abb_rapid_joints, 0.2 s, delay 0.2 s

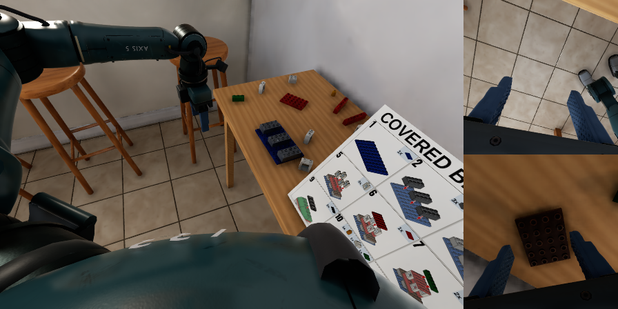R joints 97 74 -120 87 -86 67 8, 429 -485 45, 1 2 -100, -5 100 2, 70. L joints 95 51 -105 91 -87 79 -3, 500 287 111, -1 0 -100, -67 -74 0, 69. Torso joints 349. Base. Head 22 50. Camera 100 28 512, 59 24 -77, 37 -93 0
T_ROB_R: MoveAbsJ [97.2,74.4,-119.6,86.7,-85.5,66.6,7.9], vmax, fine, tool0;
T_ROB_R: g_MoveTo 70.0;
T_ROB_L: MoveAbsJ [95.0,50.8,-105.2,90.7,-86.8,79.0,-3.2], vmax, fine, tool0;
T_ROB_L: g_MoveTo 69.5;
Set_torso [348.8];
Set_base [0.0,0.0,0.0];
Set_head [21.8,50.3];

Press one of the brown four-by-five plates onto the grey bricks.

T_ROB_R: MoveAbsJ [95.2,72.7,-120.1,85.9,-86.1,65.0,8.7], vmax, fine, tool0;
Set_base [0.1,0.1,0.0];
Set_head [21.7,50.3];
